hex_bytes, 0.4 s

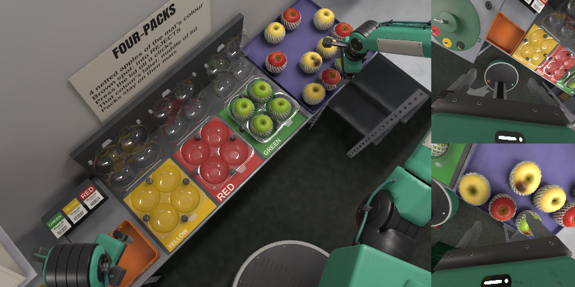R 411 1082 632, -5 100 8, 2 -7 100, 94. L -213 787 0, 0 100 0, 40 0 92, 110. Base. Camera 1193, 0 95 32, 100 0 0

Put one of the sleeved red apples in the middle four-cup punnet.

8568058EE7E98027FE2E9800800800800800800000800800800
